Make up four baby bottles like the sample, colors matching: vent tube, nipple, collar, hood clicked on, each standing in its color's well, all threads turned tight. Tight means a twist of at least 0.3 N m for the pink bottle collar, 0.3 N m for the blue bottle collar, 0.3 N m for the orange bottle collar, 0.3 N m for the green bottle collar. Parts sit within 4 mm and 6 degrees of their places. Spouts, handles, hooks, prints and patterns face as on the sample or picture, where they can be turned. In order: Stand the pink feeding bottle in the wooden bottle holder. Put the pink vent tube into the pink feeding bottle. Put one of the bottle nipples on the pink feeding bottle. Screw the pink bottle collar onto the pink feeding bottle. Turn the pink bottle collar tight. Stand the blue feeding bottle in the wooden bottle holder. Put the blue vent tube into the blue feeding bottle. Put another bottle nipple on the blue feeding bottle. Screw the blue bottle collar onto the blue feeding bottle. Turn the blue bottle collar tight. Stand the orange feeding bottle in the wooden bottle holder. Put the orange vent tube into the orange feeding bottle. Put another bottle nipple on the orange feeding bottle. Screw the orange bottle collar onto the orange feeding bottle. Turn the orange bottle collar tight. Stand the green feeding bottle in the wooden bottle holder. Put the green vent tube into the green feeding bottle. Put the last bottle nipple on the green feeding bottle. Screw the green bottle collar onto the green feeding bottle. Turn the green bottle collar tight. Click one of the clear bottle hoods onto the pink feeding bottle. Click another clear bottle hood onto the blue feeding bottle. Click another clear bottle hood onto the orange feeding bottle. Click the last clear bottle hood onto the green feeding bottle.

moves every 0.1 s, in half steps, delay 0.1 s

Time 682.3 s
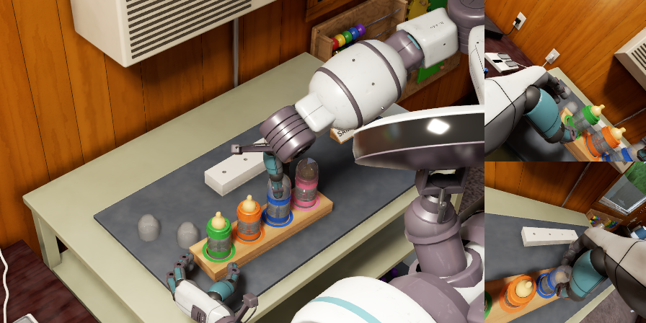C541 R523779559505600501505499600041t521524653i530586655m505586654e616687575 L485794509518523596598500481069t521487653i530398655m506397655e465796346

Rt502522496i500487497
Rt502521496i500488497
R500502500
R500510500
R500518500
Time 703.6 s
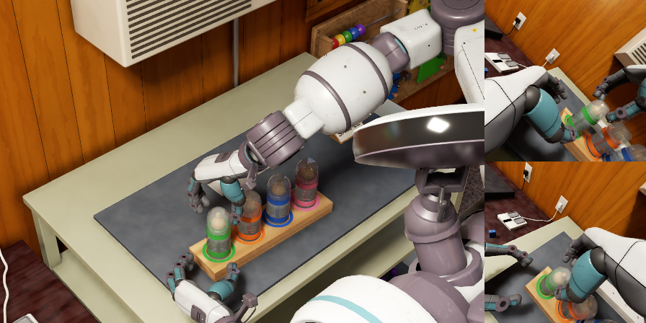C541 R490772533500600499414500551064t521515653i529600655m505599655e609684575 L484794509518523596598500481069t521487653i530398655m506397655e466796346

R505412493t500496500e518450488
R516422480e520454488
R528436466e518462488
R534454456e516470490
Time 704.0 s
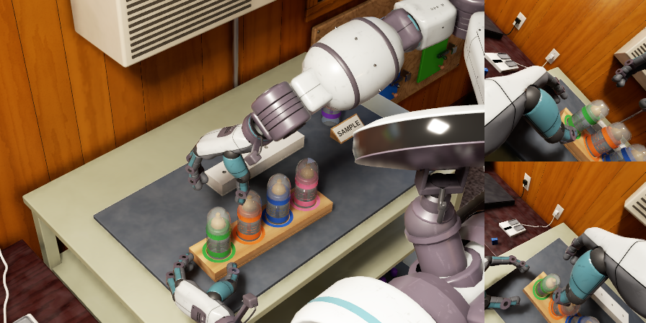C541 R493755529500600500414500551074t521510653i530605655m506605655e614675572 L484794509518523596598500481069t521487653i530398655m506397655e465796346

R532472457e511478494
R521488473
hold
hold
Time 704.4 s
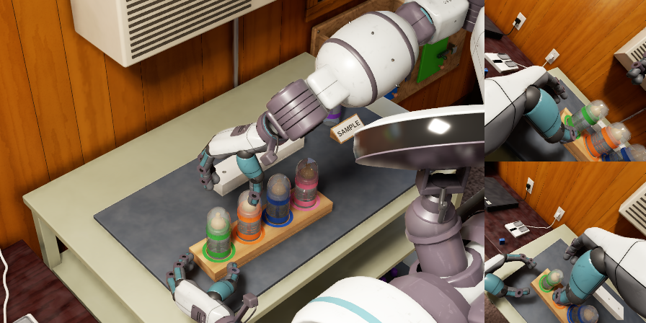C541 R498751523499600500414500551074t521510653i530605655m506605655e615672571 L485793509518523596598500481069t521487653i530398655m506397655e465796346

R498502500
hold
hold
hold
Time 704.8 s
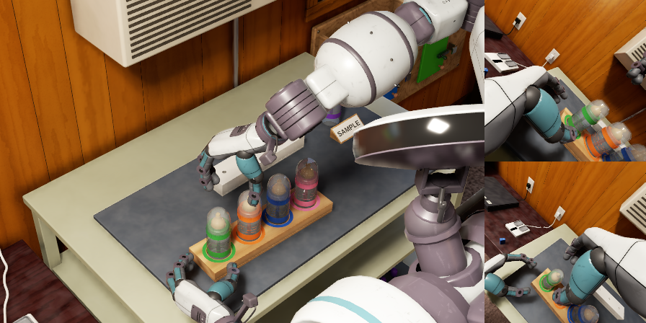C541 R498752523500600499414500551074t521510653i530605655m506605655e615672572 L485794509518523596598500481069t521487653i530398655m506397655e465796346

hold
hold
hold
hold
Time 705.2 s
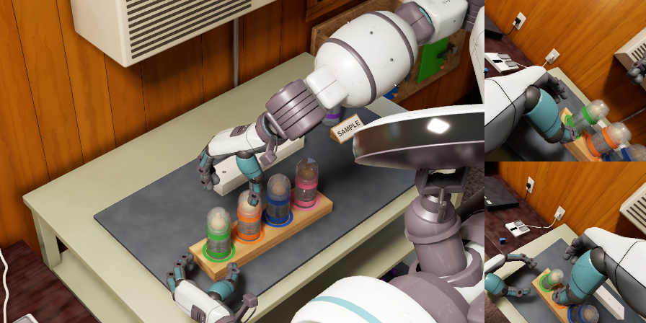C541 R498752523500600499414500551074t521510653i530605655m506605655e615672572 L484794509518523596598500481069t521487653i530398655m506397655e465796346

hold
hold
hold
hold
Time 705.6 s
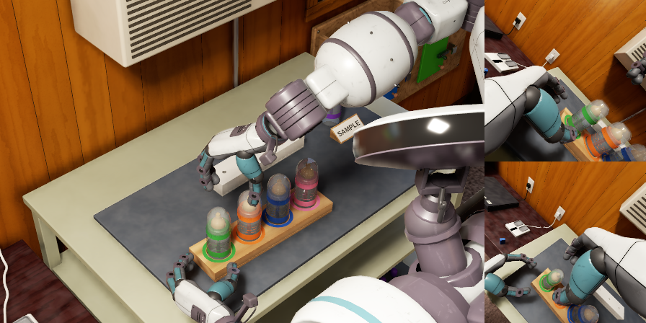C541 R498752523500600499414500551074t521510653i530605655m506605655e615672572 L484794509518523596598500481069t521487653i530398655m506397655e465796346

done
